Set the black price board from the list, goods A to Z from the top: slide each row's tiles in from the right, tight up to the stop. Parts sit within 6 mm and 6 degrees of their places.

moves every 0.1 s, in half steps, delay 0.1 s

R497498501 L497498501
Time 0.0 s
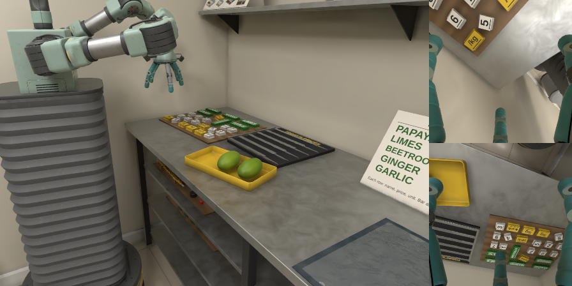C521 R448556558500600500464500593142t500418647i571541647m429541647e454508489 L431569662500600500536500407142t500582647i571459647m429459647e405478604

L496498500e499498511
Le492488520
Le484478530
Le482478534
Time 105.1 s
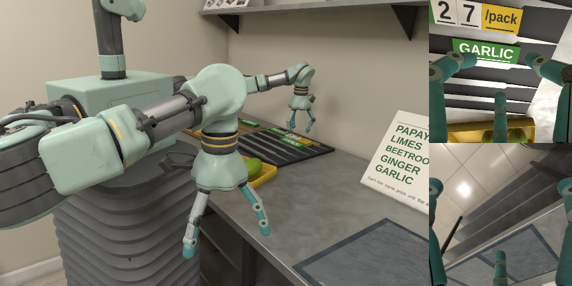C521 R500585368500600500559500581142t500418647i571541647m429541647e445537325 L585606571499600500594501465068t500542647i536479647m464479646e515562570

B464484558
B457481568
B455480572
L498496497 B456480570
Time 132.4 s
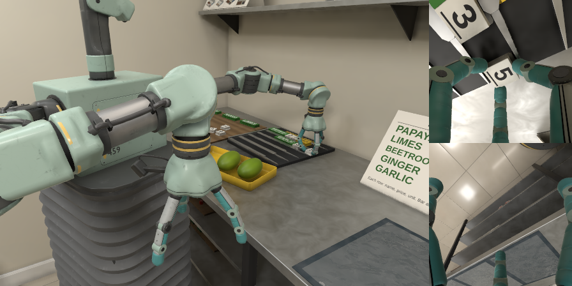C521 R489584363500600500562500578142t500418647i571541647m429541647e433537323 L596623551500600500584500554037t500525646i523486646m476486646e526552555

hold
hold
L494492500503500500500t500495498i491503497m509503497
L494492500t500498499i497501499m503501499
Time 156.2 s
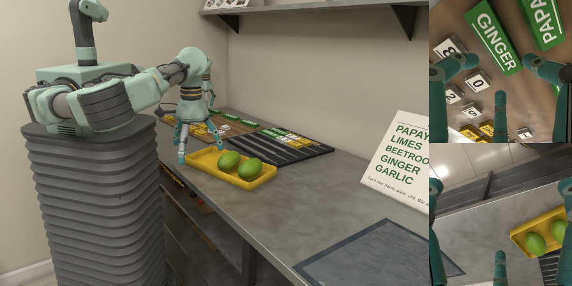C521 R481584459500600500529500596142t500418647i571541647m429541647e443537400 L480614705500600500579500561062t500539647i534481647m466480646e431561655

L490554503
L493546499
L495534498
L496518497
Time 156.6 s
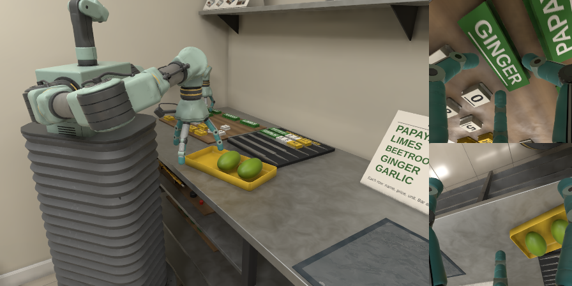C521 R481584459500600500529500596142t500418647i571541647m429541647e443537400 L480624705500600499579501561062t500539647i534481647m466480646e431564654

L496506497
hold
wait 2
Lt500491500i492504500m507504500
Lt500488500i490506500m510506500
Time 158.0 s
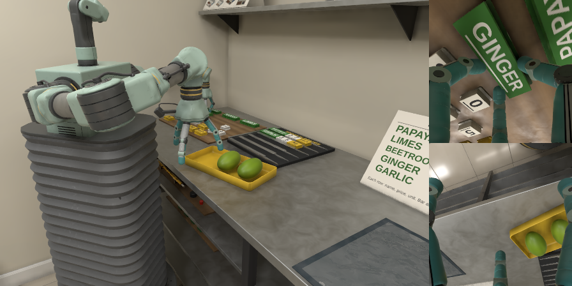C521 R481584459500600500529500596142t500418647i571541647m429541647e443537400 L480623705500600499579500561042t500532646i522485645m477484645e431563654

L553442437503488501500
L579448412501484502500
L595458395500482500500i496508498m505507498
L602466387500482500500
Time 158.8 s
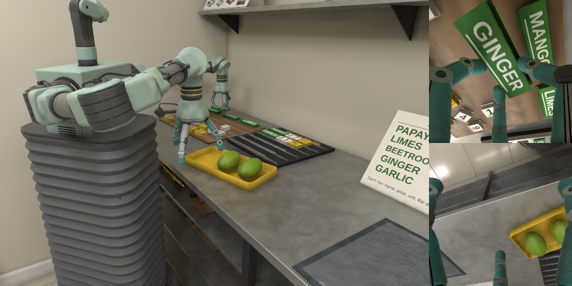C521 R481584459500600500529500596142t500418647i571541647m429541647e443537400 L509610675500600501568500574042t500532646i522485645m477485645e444551651

L594484394499488498500
L579488412497490499500
L550492440497494499500
L525494469i497508498m503508498
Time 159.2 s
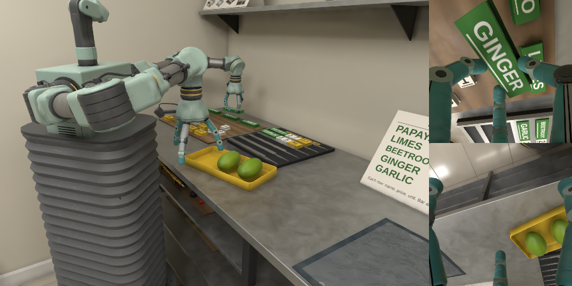C521 R481584459500600500529500596142t500418647i571541647m429541647e443537400 L525608658499600501562500578041t500533647i522486645m477485645e457541643

L506494490
hold
hold
Lm502508498
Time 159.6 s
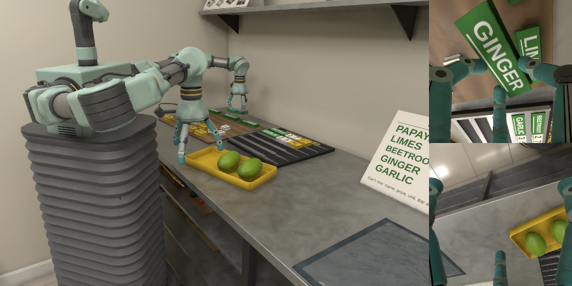C521 R481584459500600500529500596142t500418647i571541647m429541647e443537400 L527608656499600500562500579042t500533647i522486645m477485645e458540643

L496496497 B501499497
B506496487
B512492472
B519487456
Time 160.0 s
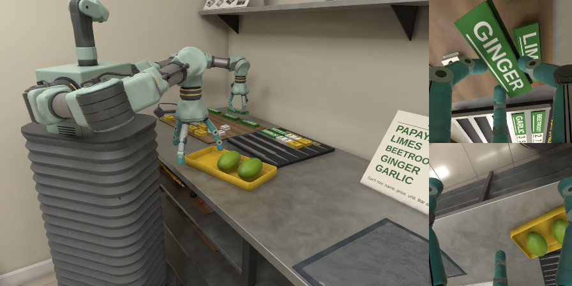C521 R480584456500600500531500595142t500418647i571541647m429541647e441537396 L531608652500600500563501577042t500533647i522486645m477486645e464540638

Li498509498m501508498 B524482443
B529478432
B531476425
B533475420
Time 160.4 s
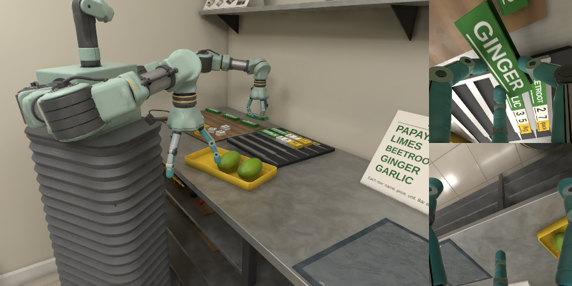C521 R477585431500600500546500589142t500418647i571541647m429541647e426537377 L558608615499600500575500566042t500533647i523486645m477486645e491540611

B533474419
B533475421
B530477427
B527480436
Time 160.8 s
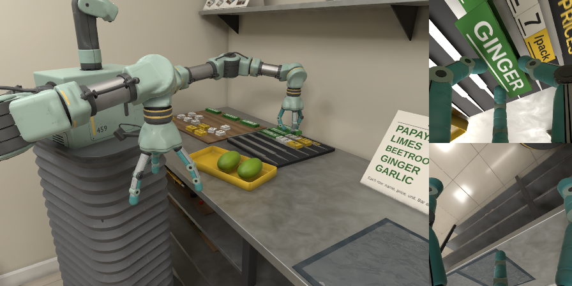C521 R465584399500600500564500577142t500418647i571541647m429541647e404537358 L584608562499600500588500548042t500533647i523486645m477486645e518540573

B522483447
B517488461
B510493476
hold
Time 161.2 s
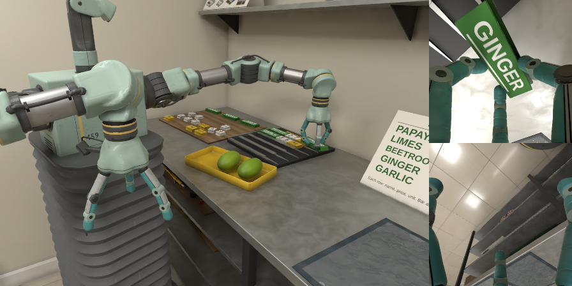C521 R454585380500600501574500567142t500418647i571541647m429541647e391537350 L594608526499600501593500536042t500533647i523486645m477486645e529540550

hold
hold
hold
hold
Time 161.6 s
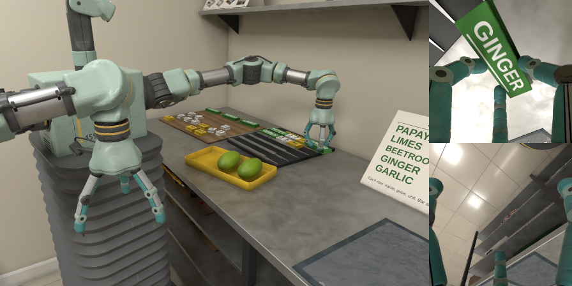C521 R453584381500600500575500567142t500418647i571541647m429541647e391537350 L595608525499600500594501535042t500533647i523486645m477486645e529540549

hold
hold
hold
hold
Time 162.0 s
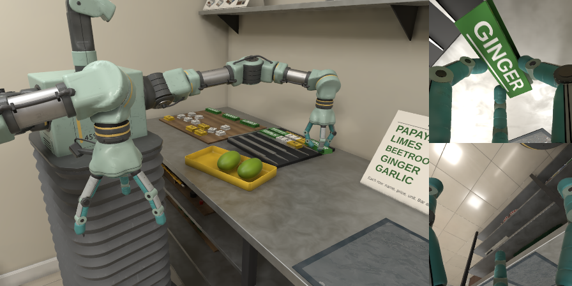C521 R453585380500600500575500566142t500418647i571541647m429541647e391537349 L595608524500600500594500535042t500533647i523486645m477486645e529540549

L497506498500486500500
L495516492498474499500e507500488
L495522492499466497500e507496488
L496520495499470497500e505492489
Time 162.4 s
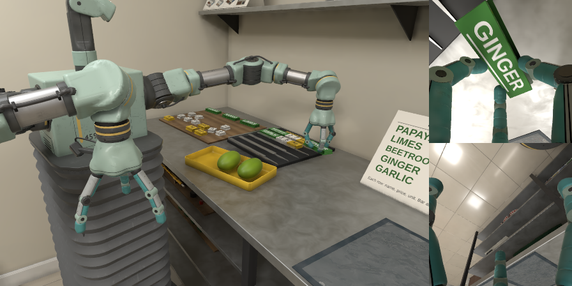C521 R453584380500600500575500567142t500418647i571541647m429541647e391537350 L595610523499600500590500544042t500533647i523486645m477486645e529540549

L496510500501480498500
hold
hold
L496496500
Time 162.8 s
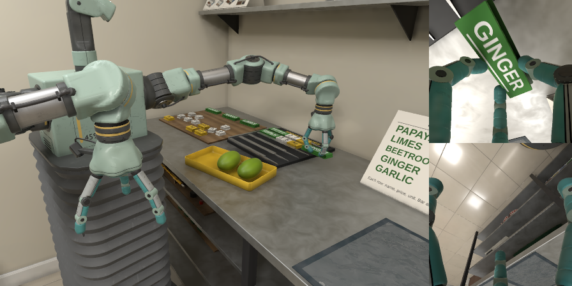C521 R453584380500600500575500567142t500418647i571541647m429541647e391537349 L595613523500600500584500554042t500533647i523486645m477486645e529539548

hold
L496498500498500499500
L493512503495500497500
L490530508490500494500t500487496i498508498m500508499
L488540512490500494500
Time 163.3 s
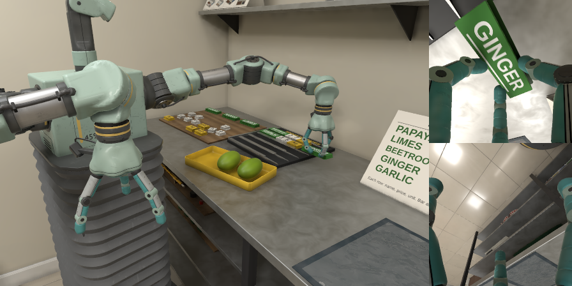C521 R453584380500600500575500566142t500418647i571541647m429541647e391537349 L594615523502600498584500554042t500533647i523486645m477486645e529541550

R497498501 L488538512491500495500
L489526510
L488518512
L484508523500500500500
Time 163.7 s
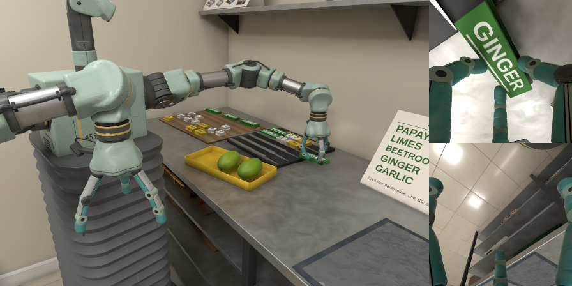C521 R453584380500600500575500567142t500418647i571541647m429541647e391537349 L593621525504600494584500554042t500533647i523486645m476486645e527545554

L475502536
L467498550
L464496555
L463496552
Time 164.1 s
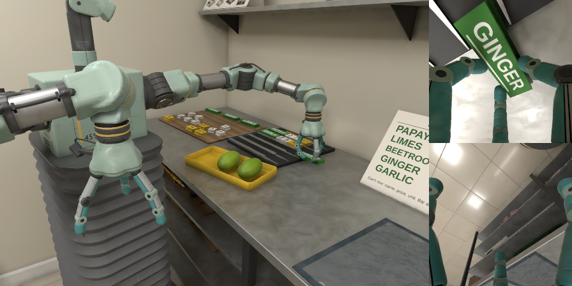C521 R453584380500600500575500566142t500418647i571541647m429541647e391537349 L589622532504600494584500554042t500533647i522486645m476486645e522551562

L465496549
L468498541
L474498535502500501500
L478498529507500504500
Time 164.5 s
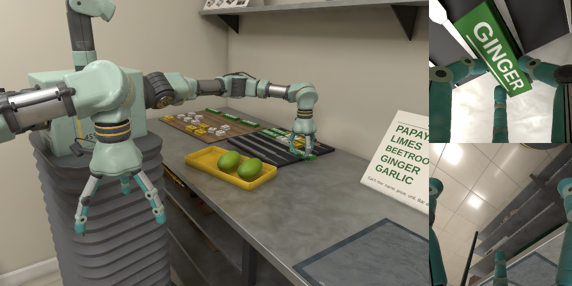C521 R453584380500600500575500567142t500418647i571541647m429541647e391537349 L584622540504600494584500554042t500533647i522486645m476486645e516561569

L481498523512500507500
L486498515
hold
L493496503502500501500
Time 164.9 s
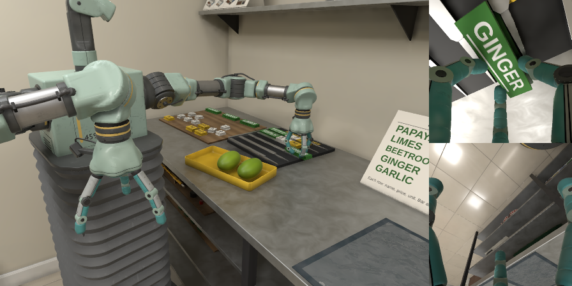C521 R453584380500600500575500566142t500418647i571541647m429541647e391537349 L582623543501600499584500553042t500533647i522486645m476486645e516560569

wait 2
L496494500502500501500t500490497i498505499m502505499
L496494500503500502500t500497499i500502500m500502500
L497492498t500501500i501500500m499500500
L498490496507500500500t500502500i502499500m498499500
